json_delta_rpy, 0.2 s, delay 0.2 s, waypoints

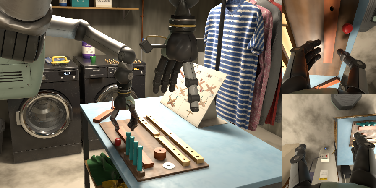R 415 -337 379, 0 0 -100, 0 100 0, 126, tips 0 -75 145, 23 74 147, 0 74 147, -23 74 147. L 475 227 63, 1 0 -100, -100 1 -1, 43, tips 0 32 145, 23 -30 147, 0 -29 147, -23 -30 147. Base. Camera 82 -922 580, 36 89 -29, 93 -37 2

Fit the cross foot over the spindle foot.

{"right": {"position": {"x": -0.3, "y": 0.8, "z": 0.3}, "rotation": {"roll": 0.0, "pitch": -0.1, "yaw": 0.0}}, "left": {"position": {"x": 0.6, "y": 1.7, "z": -29.1}, "rotation": {"roll": 0.1, "pitch": 0.0, "yaw": -0.1}, "thumb": {"thumb_x": 0.0, "thumb_y": -0.4, "thumb_z": -0.1}, "index": {"index_x": 0.0, "index_y": -0.1, "index_z": -0.1}, "middle": {"middle_x": 0.0, "middle_y": -0.1, "middle_z": -0.1}, "ring": {"ring_x": 0.0, "ring_y": -0.2, "ring_z": -0.1}}, "base": {"forward": 0.0, "left": -0.5, "turn_left": 0.0}}
